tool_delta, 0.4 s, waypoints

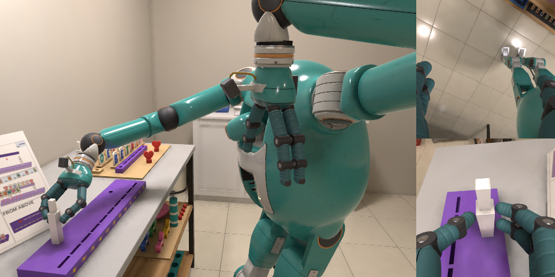R -380 393 660, -14 56 -82, -99 0 17, 24, tips 0 -21 146, 12 20 147, -12 21 147. L 98 163 458, 0 100 0, -31 0 95, 126, tips 0 75 145, 12 -74 147, -12 -74 147. Base. Camera 488, 0 27 96, 100 0 0

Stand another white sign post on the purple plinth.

R438546364459501526516t500492500i500508500m500508500 L500500500 B500500500
